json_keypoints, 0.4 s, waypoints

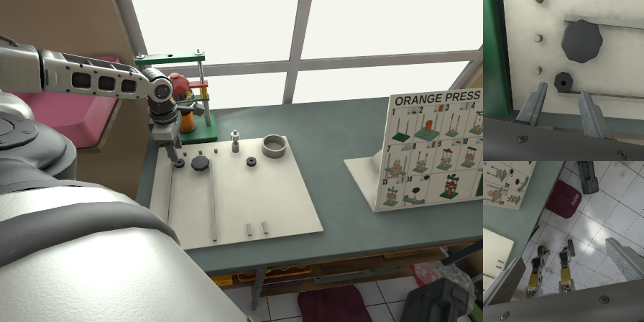R 505 -211 407, 0 0 -100, 0 -100 0, 110. L 319 499 72, 0 0 -100, -75 -66 0, 44. Base. Head 41 48. Camera 99 52 540, 50 44 -74, 66 -75 0
{"right": {"points": [504.7, -211.3, 526.5, 505.0, -145.9, 406.7, 505.0, -275.9, 406.4]}, "left": {"points": [318.5, 499.1, 192.3, 294.8, 477.9, 72.2, 343.0, 520.3, 72.4]}, "base": [0.0, 0.0, 0.000], "head": [0.722, 0.837]}

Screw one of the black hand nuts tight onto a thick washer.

{"right": {"points": [504.8, -211.2, 526.9, 505.0, -145.9, 407.1, 505.1, -275.8, 406.7]}, "left": {"points": [318.2, 500.4, 142.7, 294.9, 478.8, 22.6, 342.3, 522.0, 22.8]}, "base": [0.1, -0.1, -0.001]}
